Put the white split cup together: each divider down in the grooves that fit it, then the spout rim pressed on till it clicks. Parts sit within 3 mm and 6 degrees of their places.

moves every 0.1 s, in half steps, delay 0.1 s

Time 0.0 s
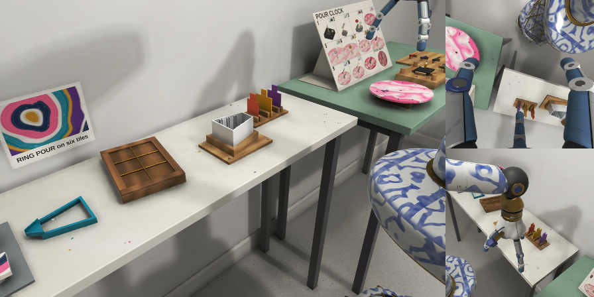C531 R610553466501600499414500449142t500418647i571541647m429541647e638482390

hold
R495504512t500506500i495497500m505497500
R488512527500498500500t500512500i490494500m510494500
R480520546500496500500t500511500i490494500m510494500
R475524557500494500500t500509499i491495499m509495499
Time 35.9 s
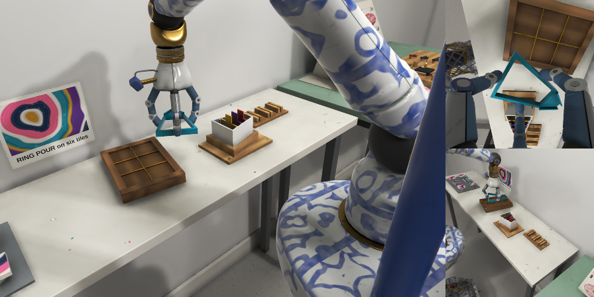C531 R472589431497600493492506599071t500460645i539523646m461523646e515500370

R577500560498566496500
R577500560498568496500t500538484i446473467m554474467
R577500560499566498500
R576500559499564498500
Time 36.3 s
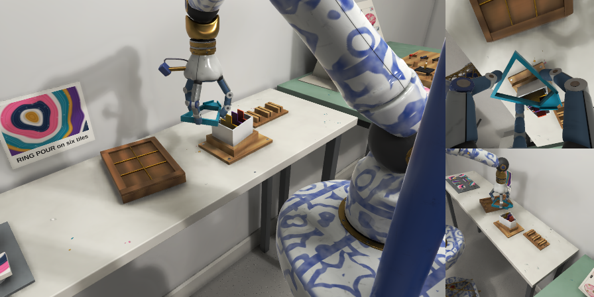C531 R488588444495600494540507591071t500460645i539523646m461523646e515500375

R571500554498560496500
R559502545498550496500e491514525
R539510529499532498500e490514519
R519518514500514500500e491512512
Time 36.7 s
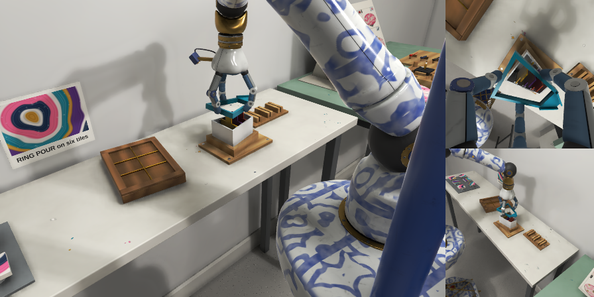C531 R500589453495600494570508571071t500460645i539523646m461523646e514502380

R506514506t500537485i446474468e494506506
R501506502502500499500e498502501
hold
hold
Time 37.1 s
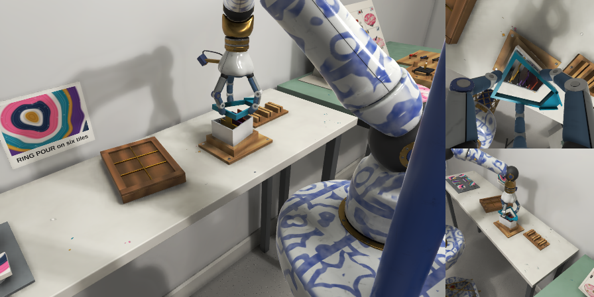C531 R503591455494600495575507566071t500460645i539524646m461523646e513503381

R497512504499500498500
R495526507500498496500
R495530507
R496524502
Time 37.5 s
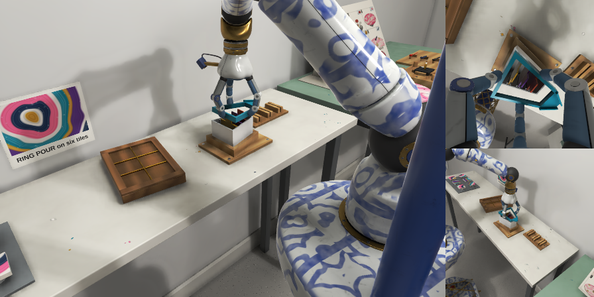C531 R502595456497600495574506567071t500460645i539524646m461523646e511506383

R495516496
R491510491
R491506491502500499500
R493506492504500495500t500536486i446474467m554475467
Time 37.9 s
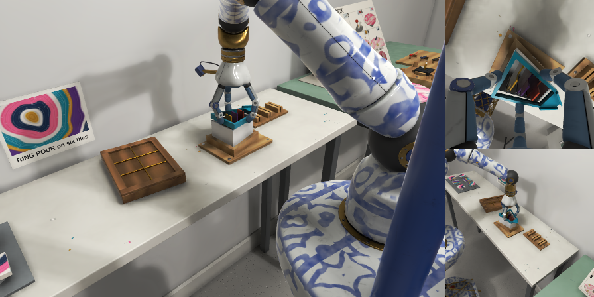C531 R501598455497600495574506567071t500460645i539524646m461523646e510506382

R495508496507500492500
R496512497509500491500
R499516498508500493500
R502518499
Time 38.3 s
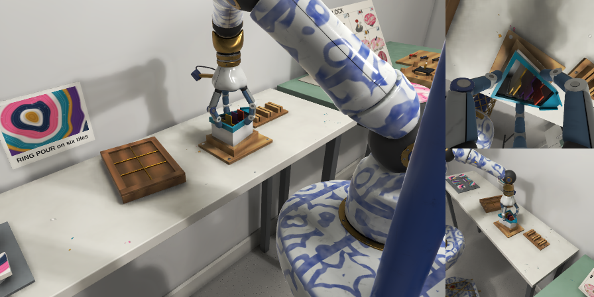C531 R500600455502600500574498567071t500460645i539524646m461523646e507508379

R503522501
R501526502
R500530500t500539483i449469469m551470469
R500532500
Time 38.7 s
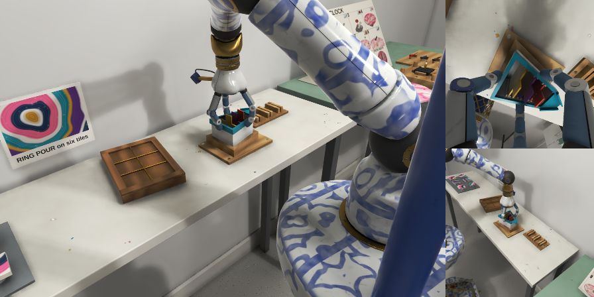C531 R500601455502600501574497567071t500460645i539524646m461523646e507508379

R500532500
hold
R503514501
R503502501
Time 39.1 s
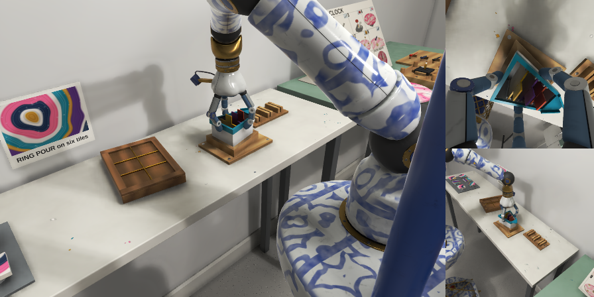C531 R500602455502600501574497567070t500461644i540521646m460520646e507508379

R503494501
R503486501e496500497
R501486502e496502497
hold
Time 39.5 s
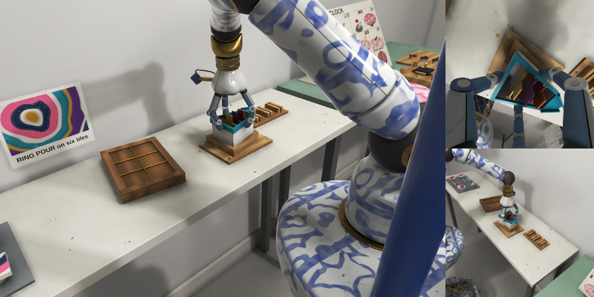C531 R501600455503600501574498567070t500461645i540521646m460520646e507508378

hold
hold
hold
hold
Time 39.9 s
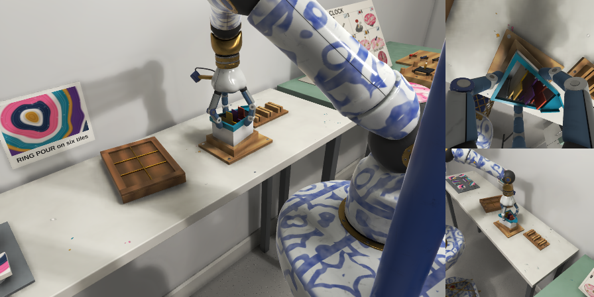C531 R500600455503600501574497567070t500461645i540521646m460520646e507508378

R502506499
R502510499t500529489i458478480m542478480
R500510500t500510498i484491497m516492497
Rt500499500i500500501m500500501
Rt500499500i501500500m499500500
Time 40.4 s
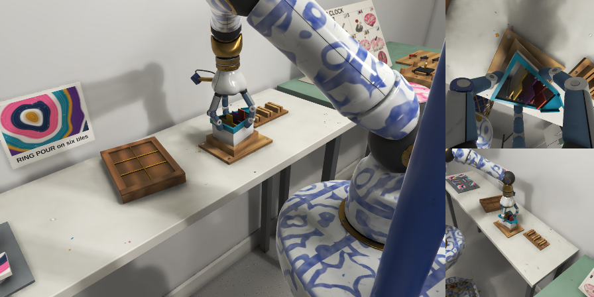C531 R501602455503600501574497567073t500460645i541522646m459520646e506509379

Rt500499500i501500500m499500500
Rt500499500i501500500m499501500
R500500500t500493500i504503500m497503500
R500486500t500485501i509507500m492507500
R500466500t500487501i507506500m494506500
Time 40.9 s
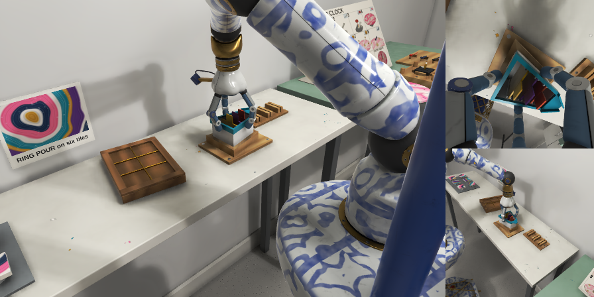C531 R500602455503600501574497567078t500457645i544523646m456522647e506509379

R502442499t500493501i502503500m497504500
R502426499
R500422500
R500426500
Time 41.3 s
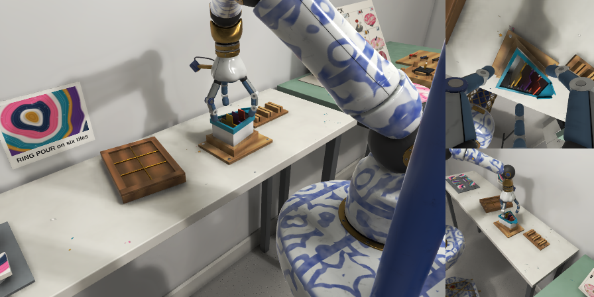C531 R500589455502600501574497567096t500444646i549528646m451528647e511503376

R500444500
R500462500e504496498
R501484502
hold
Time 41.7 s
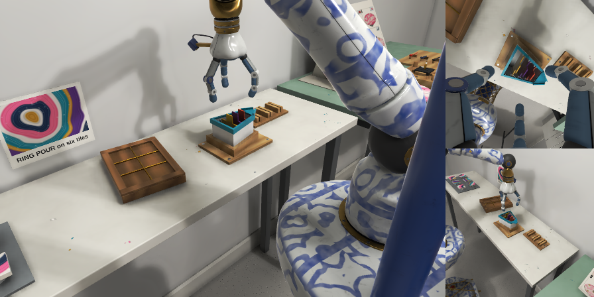C531 R500578455502600501574497567096t500444646i549528647m451528647e513502375

hold
R500500500
hold
hold
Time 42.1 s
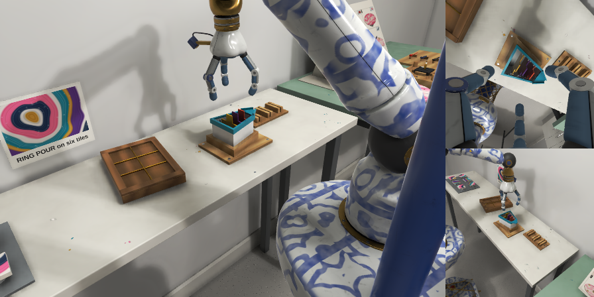C531 R500578455503600501574497567096t500444646i549528647m451528647e513502375

hold
hold
hold
hold
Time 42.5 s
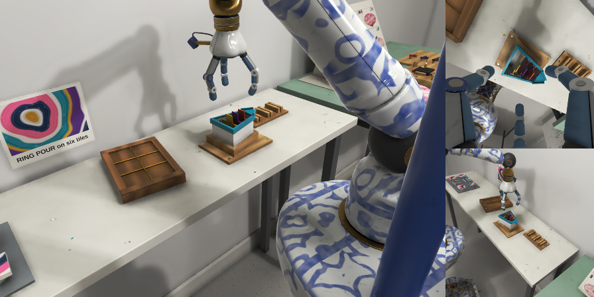C531 R500578455503600501574497567096t500444646i549528647m451528647e513502375

done
